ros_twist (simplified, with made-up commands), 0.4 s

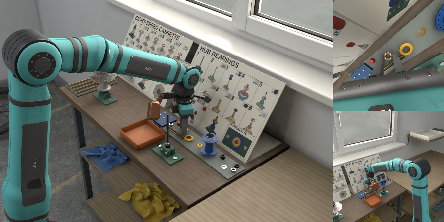R 685 34 26, 0 0 -100, -43 -90 0, 24. Camera -57 -912 873, 48 69 -54, 82 -58 0

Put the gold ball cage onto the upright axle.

twist: {linear: {x: -0.037, y: -0.018, z: 0.179}, angular: {x: 0.00, y: 0.00, z: -1.38}}
gripper: {position: 0.020}
